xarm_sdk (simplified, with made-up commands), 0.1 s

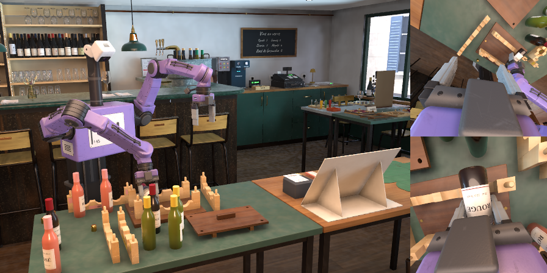R 479 -23 885, 34 -15 -93, -41 -91 -1, 54. L 556 242 1199, 0 0 -100, 0 -100 0, 94. Base. Camera 1741 -942 1507, -69 69 -22, 71 70 -2
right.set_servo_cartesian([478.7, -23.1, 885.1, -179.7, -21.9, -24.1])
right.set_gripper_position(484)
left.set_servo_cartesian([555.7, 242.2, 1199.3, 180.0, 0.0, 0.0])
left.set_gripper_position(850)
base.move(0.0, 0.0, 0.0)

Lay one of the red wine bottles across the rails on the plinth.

right.set_servo_cartesian([478.9, -22.9, 861.0, -180.3, -21.9, -23.9])
right.set_gripper_position(393)
left.set_servo_cartesian([555.3, 242.3, 1199.5, 180.0, 0.0, 0.0])
